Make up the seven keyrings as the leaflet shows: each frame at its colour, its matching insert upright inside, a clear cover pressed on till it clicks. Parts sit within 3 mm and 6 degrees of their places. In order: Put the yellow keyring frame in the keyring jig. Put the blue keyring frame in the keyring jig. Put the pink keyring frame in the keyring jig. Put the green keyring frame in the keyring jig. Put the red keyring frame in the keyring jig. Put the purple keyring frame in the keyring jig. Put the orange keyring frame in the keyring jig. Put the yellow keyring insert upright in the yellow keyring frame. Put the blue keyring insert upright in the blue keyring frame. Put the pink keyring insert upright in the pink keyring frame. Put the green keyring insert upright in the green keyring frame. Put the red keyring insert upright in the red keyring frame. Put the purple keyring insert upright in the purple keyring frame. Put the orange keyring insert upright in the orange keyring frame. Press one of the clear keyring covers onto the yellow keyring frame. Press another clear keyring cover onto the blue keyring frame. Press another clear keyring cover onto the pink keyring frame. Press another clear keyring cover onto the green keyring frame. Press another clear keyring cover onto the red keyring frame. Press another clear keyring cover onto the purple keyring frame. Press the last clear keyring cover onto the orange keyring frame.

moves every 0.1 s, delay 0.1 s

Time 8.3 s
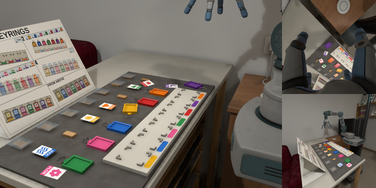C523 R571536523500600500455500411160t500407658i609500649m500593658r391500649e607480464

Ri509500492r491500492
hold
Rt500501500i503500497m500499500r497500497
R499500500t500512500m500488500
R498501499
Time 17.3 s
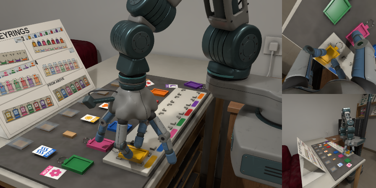C523 R498598396500600501545499589027t500477656i598500655m500522656r402500655e542482423

hold
R500500500
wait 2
Rt500508496i502500499m500486493r498500499
Rt500501499i510500495m500496497r490500495
Rt500492501i520500488m500508501r480500488
Rt500489502m500512502
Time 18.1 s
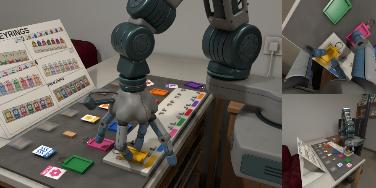C523 R499598396500600501545500589027t500477656i600500654m500522656r400500654e542482422

Rt500489502i514500491m500513502r486500491
Rt500495501i509500493m500508501r491500493
Ri507500494r493500494
Rm500501500
R500496501
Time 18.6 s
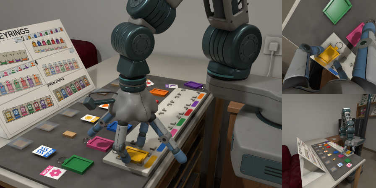C523 R499598396500600501545500589050t500466657i622500640m500535657r378500640e542482422

R500487501
R497481511
R492480527
R487485542
R485492549
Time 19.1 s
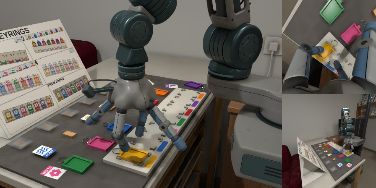C523 R497592401500600501545500589050t500466657i624500638m500535657r376500638e546480427

R485499551
R486501551500500500500
R488504545
R490507535500499500500
R492508524
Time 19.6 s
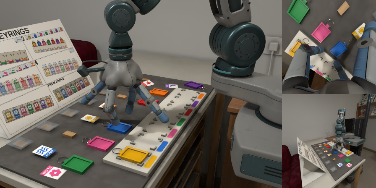C523 R490590427500600500545500589050t500466657i624500638m500535657r376500638e546481437

R495508515
R498506507
hold
R500500500
hold
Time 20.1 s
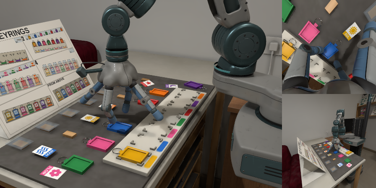C523 R487594434500600500544500590050t500466657i624500638m500535657r376500638e542483440

hold
hold
R500506500
R500513501
R500516501500501500500
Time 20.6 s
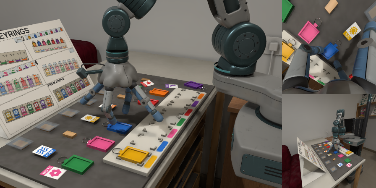C523 R487596435500600500544500590050t500466657i624500638m500535657r376500638e542483440

R500514500500501501500
R500511500
R500507500
R500504500
hold
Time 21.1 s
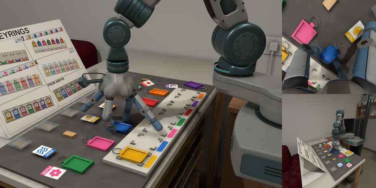C523 R487601435500600500545500589050t500466657i624500638m500535657r376500638e538485439

hold
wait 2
Rt500505500m500496500
hold
Rt500505500m500496500
Rt500505500m500496500
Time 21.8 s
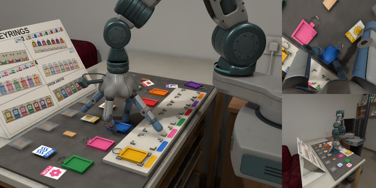C523 R487602435500600500545500589043t500470657i624500638m500532657r376500638e538485439

Rt500505500m500496500
Rt500505500m500496500
Rt500502499m500497499
R500500500t500505498i498500501m500492497r502500501
Ri497500503r503500503
Rt500505498i495500504m500492497r505500504
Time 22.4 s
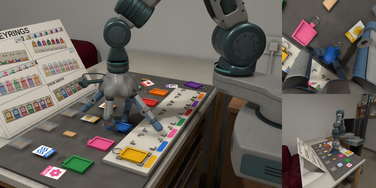C523 R487602435500600500545500589036t500474658i624500638m500529657r376500638e538485439

Rt500504498i493500505m500494498r507500505
Rt500504499i494500505m500493498r506500505
Rt500504498i493500505m500492497r507500505
R500496500t500505498m500491497
R500488500t500506498i493500505m500490496r507500505
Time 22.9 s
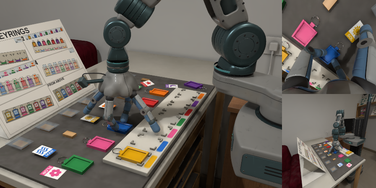C523 R487601435499600500545500589027t500478656i615500645m500524656r385500645e538485439

R505479494t500507497i493500504m500489495r506500504
R513473484i493500504m500488495r506500504
R522476473t500508496i494500503m500487494r506500503
R529487466t500509496i495500503m500485493r505500503
R530498465t500510495m500484492r505500503
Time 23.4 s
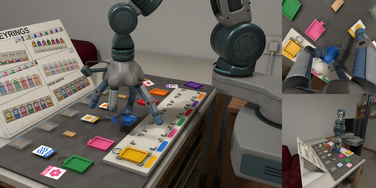C523 R491592430499600500545500589027t500478656i606500651m500524656r393500651e548480438

R526502469i496500503m500483492r505500503
R520504476i496500502r505500502
R515505482
R510506488i497500501r503500501
R506505493
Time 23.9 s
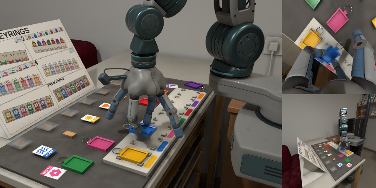C523 R504592414499600500545500589026t500478656i600500655m500524656r400500655e555478434

R504503496
hold
hold
hold
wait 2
R500507500
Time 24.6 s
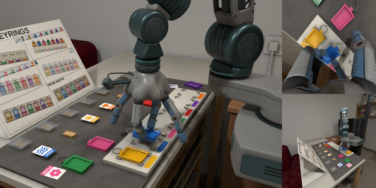C523 R507593412500600500545500589026t500478656i598500655m500524656r402500655e554478433

R499513501e490504500
R499513501e490505501
R501509501e494504500
hold
hold
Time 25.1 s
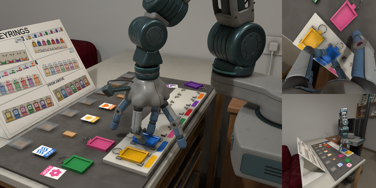C523 R506598412500600500545500589026t500478656i598500655m500524656r402500655e551480433

hold
R500500500
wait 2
Rt500508496i502500499m500485493r498500499
Rt500500499i511500494m500495497r489500494
Rt500491501i517500490m500506500r480500488
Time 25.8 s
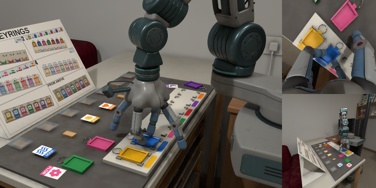C523 R506598412500600500545500589026t500478656i599500655m500524656r401500655e551480433

Rt500487502i521500487m500511502r481500488
R500500500t500488502i517500487m500512502r487500490
Rt500494501m500507502r490500492
hold
Rm500501500r496500497
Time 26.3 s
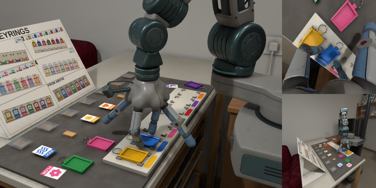C523 R506598412500600500545500589050t500465657i623500639m500534658r379500640e551480433

R499495500
R498487500
R488482501
R470482501
R455488501
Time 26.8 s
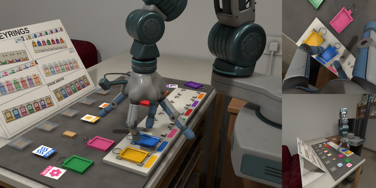C523 R504594412499600500545500589051t500465657i624500639m500535657r376500638e553479434

R448495501
R452502502
R462506502
R474508501
R484507500
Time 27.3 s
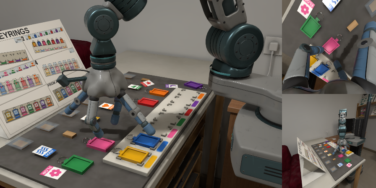C523 R480592413501600500545500589051t500465657i624500638m500535657r376500638e537484430

R492505500
hold
hold
R500500500
hold
